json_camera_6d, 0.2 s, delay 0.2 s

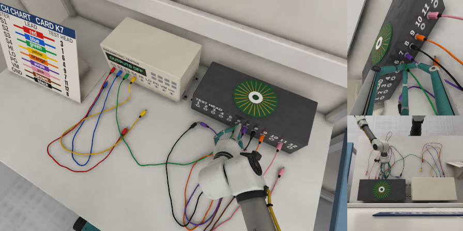R 226 52 717, 40 -36 84, -29 82 49, 7, tips 0 -6 198, 10 6 199, -10 6 199. Base. Camera 724, 0 -45 -89
{"arm": {"position": [0.226, 0.052, 0.717], "rotation": [0.866, 0.445, -0.227, -0.293, 0.820, 0.491], "gripper": 0.007, "thumb": [0.000, -0.006, 0.198], "index": [0.010, 0.006, 0.199], "middle": [-0.010, 0.006, 0.199]}, "base": [0.000, 0.000, 0.000]}

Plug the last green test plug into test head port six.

{"arm": {"position": [0.229, 0.048, 0.719], "rotation": [0.866, 0.445, -0.227, -0.292, 0.819, 0.493], "gripper": 0.000, "thumb": [0.000, -0.003, 0.197], "index": [-0.008, 0.000, 0.192], "middle": [0.009, 0.001, 0.192]}, "base": [0.000, 0.000, 0.000]}
